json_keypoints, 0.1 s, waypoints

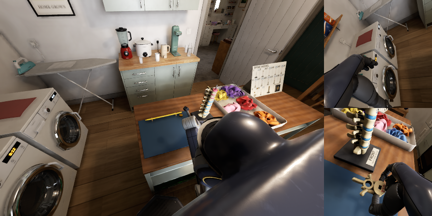R 279 -513 903, 27 -12 -96, -41 -91 0, 18, tips 17 24 106, 17 70 107, 6 44 64, -10 40 58, -21 41 52. L 494 348 1274, 0 0 -100, -100 0 0, 96, tips 15 12 123, 21 -106 124, 4 -106 125, -13 -107 122, -28 -104 102. Base. Head -40 45. Camera 93 -53 1536, 54 -46 -70, -64 -76 0
{"right": {"points": [246.7, -498.1, 1017.3, 286.5, -495.4, 902.5, 270.8, -530.4, 902.7], "thumb": [17.2, 23.9, 106.3], "index": [17.0, 70.3, 107.3], "middle": [6.4, 44.2, 63.9], "ring": [-9.5, 40.4, 58.0], "little": [-21.3, 40.6, 52.3]}, "left": {"points": [494.0, 347.9, 1393.8, 435.8, 347.8, 1273.9, 551.8, 347.7, 1273.7], "thumb": [15.1, 12.0, 123.1], "index": [21.1, -105.7, 124.2], "middle": [4.0, -106.2, 125.3], "ring": [-12.5, -106.9, 121.5], "little": [-28.1, -104.4, 102.2]}, "base": [0.0, 0.0, 0.000], "head": [-0.700, 0.779]}

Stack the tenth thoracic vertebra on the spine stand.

{"right": {"points": [249.3, -506.3, 1053.9, 285.9, -510.5, 939.1, 276.3, -531.9, 939.2], "thumb": [17.6, 30.4, 104.0], "index": [18.0, 63.6, 105.0], "middle": [6.4, 44.7, 62.9], "ring": [-10.0, 41.3, 57.0], "little": [-21.2, 41.4, 51.3]}, "left": {"points": [494.6, 348.3, 1393.4, 436.5, 348.1, 1273.5, 552.5, 348.1, 1273.3]}, "base": [0.0, 0.3, 0.001], "head": [-0.699, 0.779]}
